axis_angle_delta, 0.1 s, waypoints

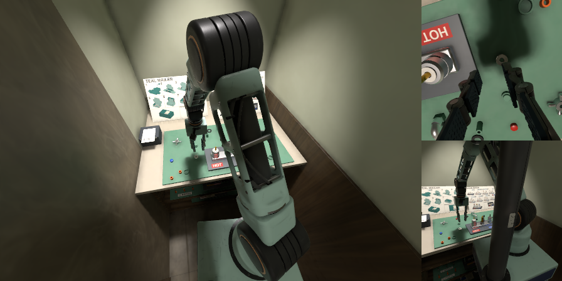R 477 160 114, 0 -1 -100, -12 99 -1, 35. Base. Camera -2 129 713, 66 -5 -75, -8 -100 0

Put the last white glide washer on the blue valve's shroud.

position: 0.1 2.0 -3.0; rotation: 0.18 -0.94 0.29 0.6
